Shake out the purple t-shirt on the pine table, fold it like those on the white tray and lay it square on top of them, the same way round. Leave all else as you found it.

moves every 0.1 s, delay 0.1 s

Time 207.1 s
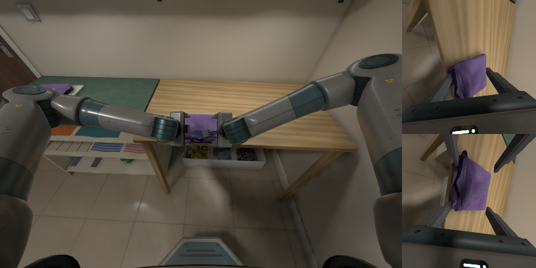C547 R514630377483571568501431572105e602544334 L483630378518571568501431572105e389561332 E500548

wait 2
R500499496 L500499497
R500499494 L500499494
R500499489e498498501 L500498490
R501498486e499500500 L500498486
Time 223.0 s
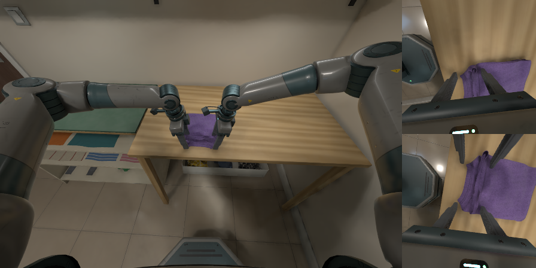C547 R515641366485598509501491600070e598538334 L481641368516598509501491600073e392557334 E500548

hold
hold
R500502501500500500491 L500502501500500500490
R500502503501500500482 L500502504500500500481
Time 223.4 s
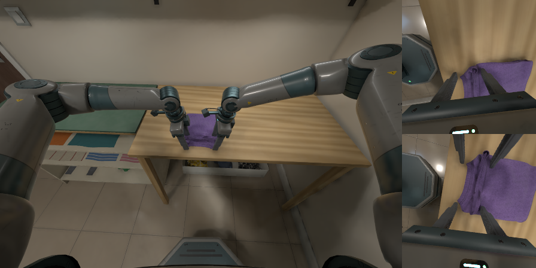C547 R515641367485598509501491600068e598539335 L481641368516598509501491600072e393558334 E500548

R500502505 L500502505
R501502506502500500490 L500502505501500500490
R501502507502500500490 L500503506502500500490
R501502506503500500492 L500503506502500500491
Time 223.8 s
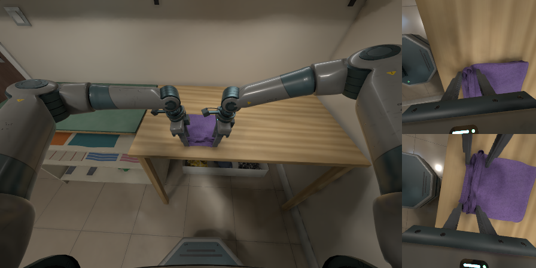C547 R515642369484598511501489599042e598539335 L482641370516598510501489599043e393558335 E500548

R500502506503500500500 L500503506503500500500
R500502506503500500490 L499503506503500500490
R500502507504500500490 L499503506504500500500
R500502506505500500492 L499503506504500500492
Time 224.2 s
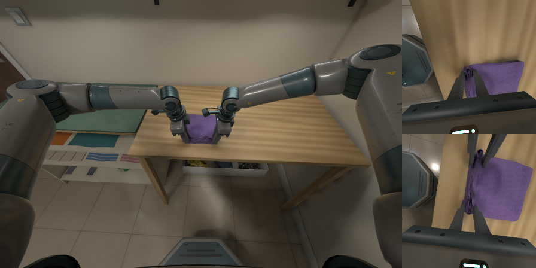C547 R515641371484598514501486599025e598539335 L482641372516598514501485599025e393558335 E500548

R501502506505500500500 L500502506505500500500
R501502506504500500491 L500503506505500500491
R501502506503500500500 L499502506
R501502506502500500494 L499503506501500500495
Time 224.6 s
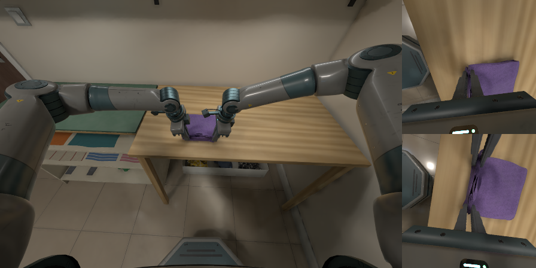C547 R515641373484597520501480598012e599539335 L482641375516597520501480598010e392558335 E500548

R501502504501500500494 L499502505500500500495
R501502503
hold
hold
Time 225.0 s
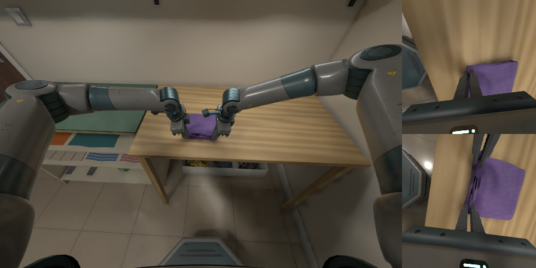C547 R515641374484596521500479598008e599539335 L482641376516597520501479598007e392558334 E500548

hold
R501500500 L500500500
R501496501 L499496500
R501490501 L499490501
R501484502 L499484501
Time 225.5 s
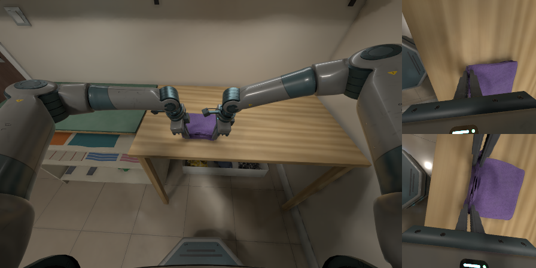C547 R515640375484596521501479598008e599538335 L481640376516597520501479598007e392557334 E500548

R501478502e499485498 L500478501
R501474502 L500474501
R501472502 L500472502
R501472502 L500472502e501483502
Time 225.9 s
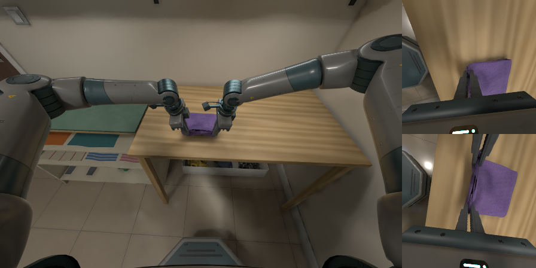C547 R515632375484596521501479598008e599532333 L481632376516597520501479598007e392553334 E500548

R500472503e500491498 L500472503e502482501
R500471504499500500500e498487498 L500471504
R500470505498500500500 L500470504499500501500
R500468506498500500500 L500467505498500500500
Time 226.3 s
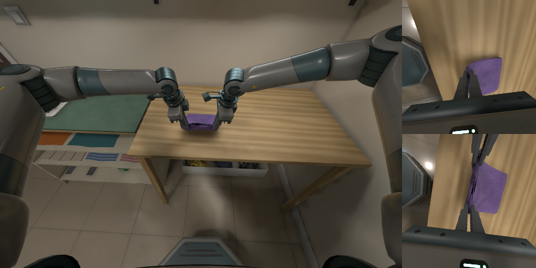C547 R515624377484597520501479598008e600529332 L481624378516597520501480598007e392548334 E500548

R500467506498500499500 L500466505497500500500
R500466507497500499500 L500466506
R500466507497500500500 L500466506497500500500
R500466507497500500500 L500466506
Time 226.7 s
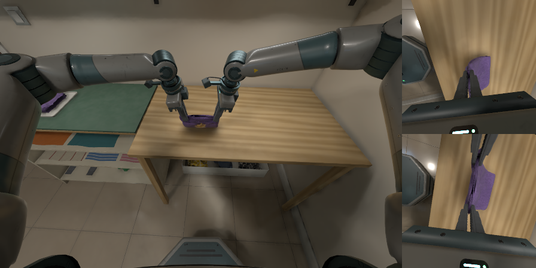C547 R515612379485597517500483599008e599523331 L481612380516597517501483598007e393541334 E500548

R501467506497500500500 L500468506497500501500
R500469506 L500469506
R500470506498500500500 L500470505497500501500
R500471505498500500500e493488499 L500471505e508485501
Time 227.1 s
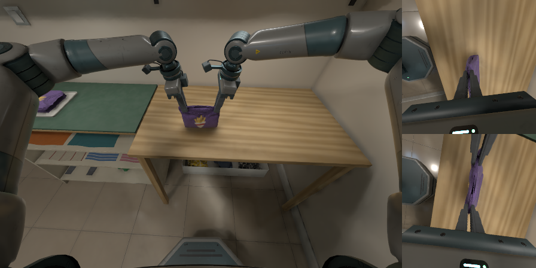C547 R515601382484598514501486599008e598519330 L481601382516598514501486599007e395536334 E500548

R500471505498500500500 L500470505498500500500e508485501
R500470505498500500500 L500470504498500500500e509484501
R500470505498500500500 L500470504498500500500
R500472504498500500500 L500472504498500500500
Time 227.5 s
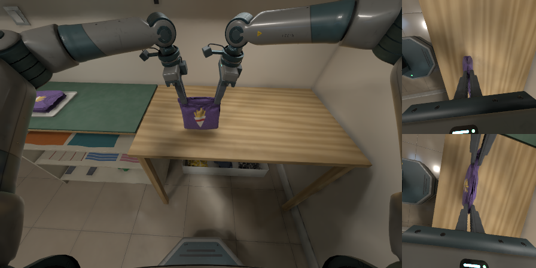C547 R515592384484598512500488599008e597514329 L481591384516598511501488599007e397530334 E500548

R501474504498500500500 L500475504498500500500
R500478504498500500500 L500478503
R500483502 L500483502499500500500
R500488501 L500488501
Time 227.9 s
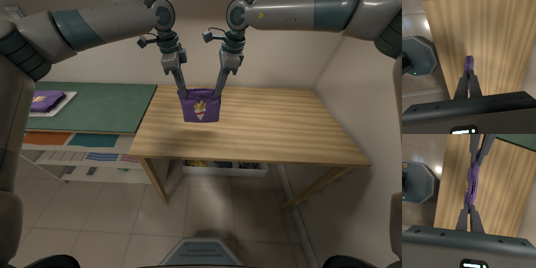C547 R515584386484598509501491600008e595512329 L481584386516598509501490600007e399527334 E500548

L500493500
hold
R500498499
hold
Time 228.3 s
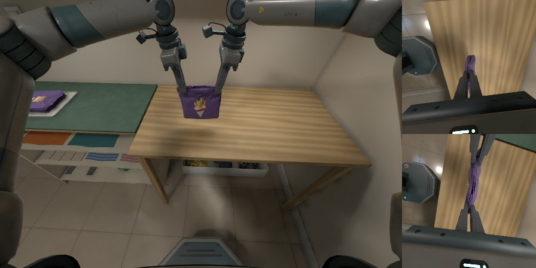C547 R515583386484598509501491600008e595511329 L481583386516598509501491600007e400526334 E500548

hold
hold
hold
hold
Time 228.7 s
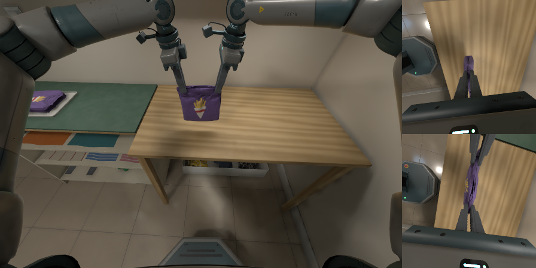C547 R515582386484598509501491600008e595511329 L482583386516598509501491600007e400526334 E500548

hold
L499499499499500500500
hold
hold
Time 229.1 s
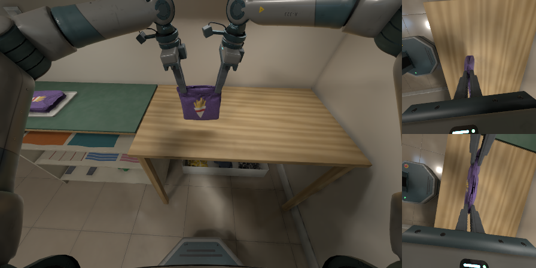C547 R515582386484598509501491600008e595511329 L481583386516598508501491600007e400526334 E500548

hold
hold
hold
R501500499e497499503 Le501498501
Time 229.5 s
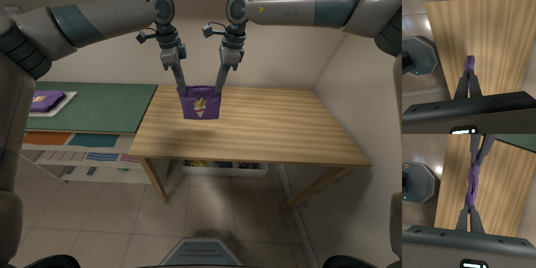C547 R515582386484598509501491600008e595511329 L481583386516598508501492600007e400527334 E500548

Re498496504 Le501495502
Re498494505 L500500499e500493502
Re498493505 Le500493503
Re499491505 Le500493503
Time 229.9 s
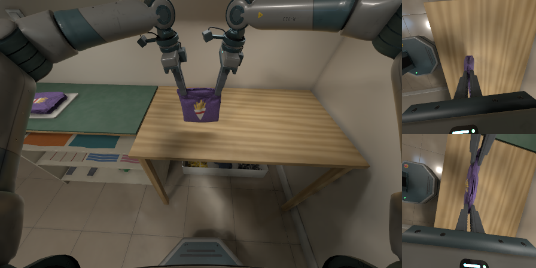C547 R516587386484598509501491600008e595513329 L481587386516598508501492600007e399528335 E500548

Re498490506 Le499492503
R500499499500500500500e498489506 L500499498e499490503
Re498490506 Le499489503
Re498490506 Le500489503
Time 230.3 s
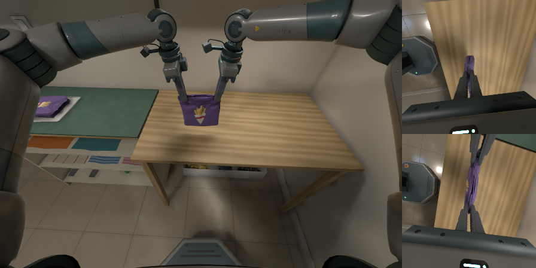C547 R515595386484598509501491600008e595517331 L481595386516598508501492600007e399533335 E500548

Re498490506 L500499499e500490502
R500498498e498492505 L500498499e501492502
Re498494504 Le501493502
Re498495504 Le501495502
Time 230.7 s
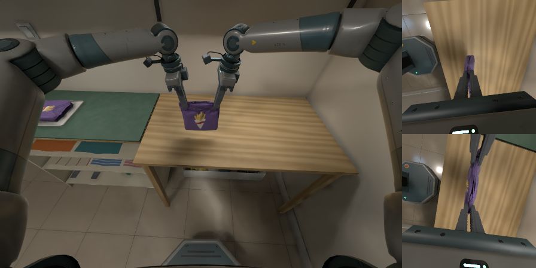C547 R515602386484598509501491600008e595521332 L481602386516598508501492600007e398536335 E500548

hold
hold
hold
hold
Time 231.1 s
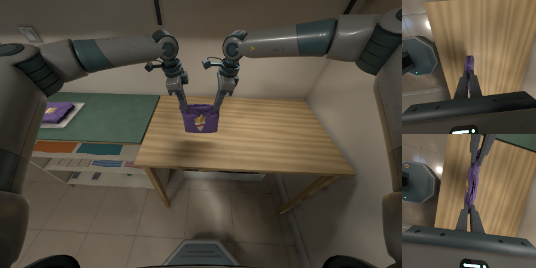C547 R515605386484598509501491600008e595522332 L481605386516598508501492600007e398538336 E500548

hold
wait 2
R499498498500501500500 L499498498
R498499497 L498498498500501500500
R496499495499503500500 L496499498500502500500
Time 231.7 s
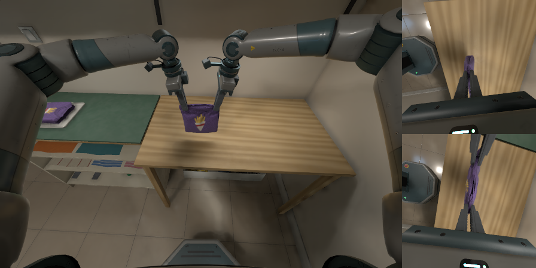C547 R515605386484598509501491600008e595522332 L481605386516598508501492600007e398538336 E500548

R494499492499504500500 L493499497499504500500
R491499489498505500500 L491499496499505500500
R488499487498507500500 L488499495498507500500
R486499484498508500500 L486499494498508500500
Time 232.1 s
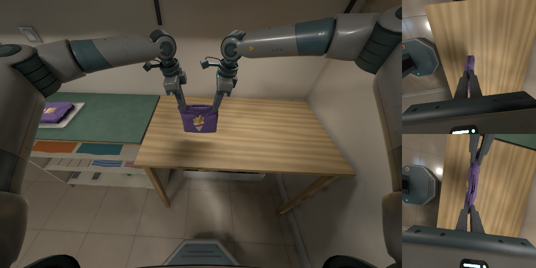C547 R513605383485598508506493600008e594521332 L479605385516598507506492600007e396539335 E500548

R483499482498509500500 L484499494497510500500
R482499480497511500500 L483499493497511501500
R480499479497512500500 L482499493497512501500
R478499478497513501500 L481499492497513501500
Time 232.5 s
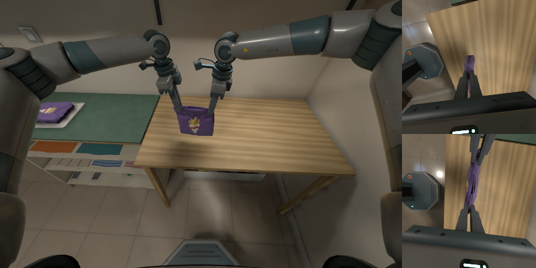C547 R508605379485599508515495599008e591520333 L475605384517599502515495599007e393540334 E500548

R476499476497513501500 L479499491497513501500
R474499474496514501500 L478499491497514501500
R472499473496515502500e478492503 L478500490496515502500e493501496
R470500472496516502500 L478500490496516502500e493500496
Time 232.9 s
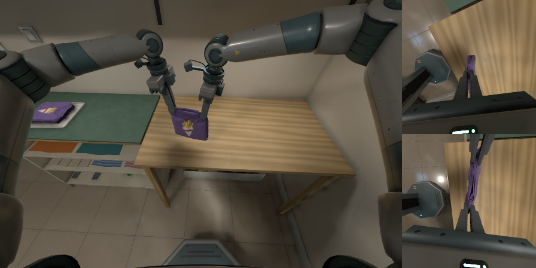C547 R499605370486599506532499595008e584516334 L467605381515599496532499595007e389541332 E500548

R469500472496517502500 L477500489496517502500
R468499471496517502500 L477499489496517502500
R468500471496517502500 L477500488496517503500
R466499470496517503500 L477499489496517503500
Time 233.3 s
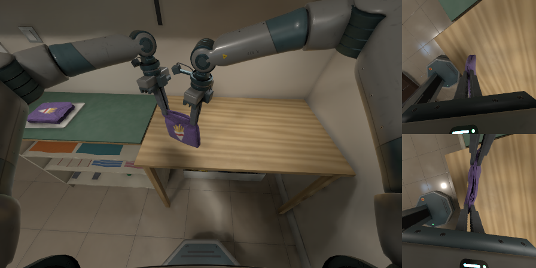C547 R489606361485599504550504587008e576513335 L459606378512599489550504587007e386541330 E500548

R466500470496518503500 L478499488496518503500
R465499471496518503500 L478499487497518503500
R465499471497518503500 L478499486497518503500
R464499471497518504500 L478500486497518503500
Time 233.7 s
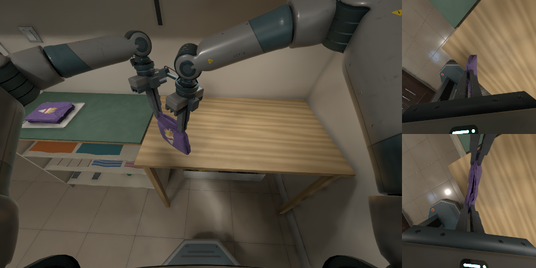C547 R477606352483598504566509574008e566510335 L451606375506598483566509574007e384542329 E500548

R464500472497518504500 L479500486497518504500
R465500473497517504500 L480500487497517504500e496497497
R466500474497517504500 L482499487497517504500
R466499475498516504500e467491494 L482498486497517504500
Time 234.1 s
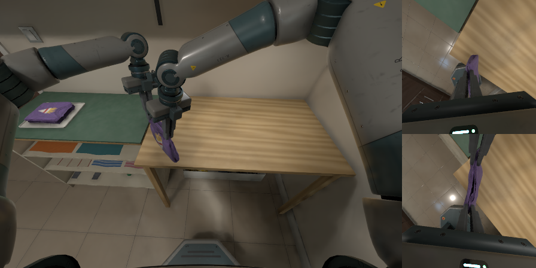C547 R466606344480598504578513561008e558508334 L445606371499598480578513561007e382542328 E500548

R466499476498516504500e466491492 L483498486498516504500
R468499477498515504500 L483499486498515504500
R469499478498515504500 L484499487498515504500
R471499480498514503500 L486499487498514503500
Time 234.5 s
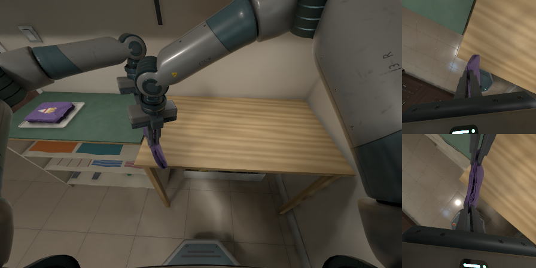C547 R453606336477597506588519543008e544503331 L438606366490597478588519543007e379540326 E500548

R473499482499513503500 L487499488499513503500
R475499484499512503500 L488499488499512503500e495495496
R477499484499511503500 L489499489499511503500e496491496
R479499486499510503500 L491499489499510503500e498488497
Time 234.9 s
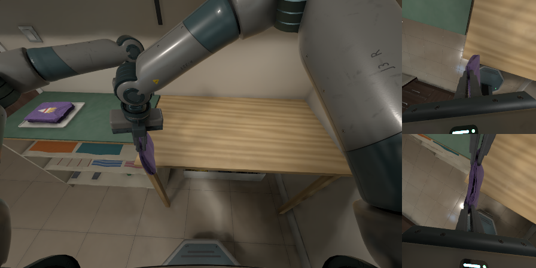C547 R443606330475596508593522529008e535500328 L433606363483596478593523529007e377539324 E500548

R482499488500509503500 L492499490499509502500e498490497
R485499490500507502500 L493499492500508502500e496493496
R488500491500506502500 L495499493500506502500
R491499494 L496499495500504501500
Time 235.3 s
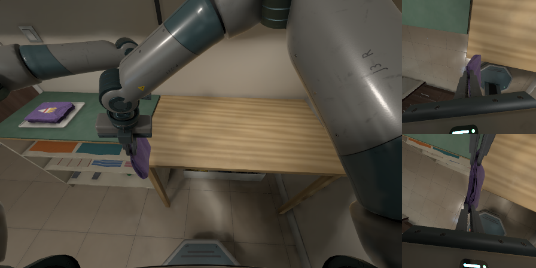C547 R437606327473596510595525519008e528499325 L430606360479596480595525519007e376536323 E500548

R495499495500503501500 L498498496500503501500
R498499497500502501500
hold
R501499499 L501499499
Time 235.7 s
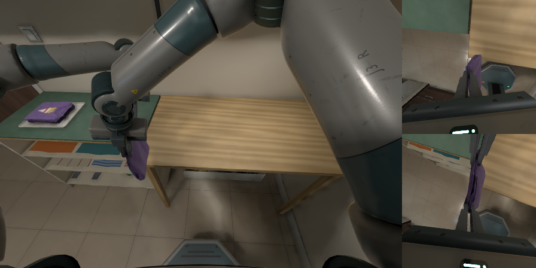C547 R435606325472595511595526516008e527498324 L429606359477595481595526516007e376535323 E500548

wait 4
R502499499 L502498499
hold
hold
hold
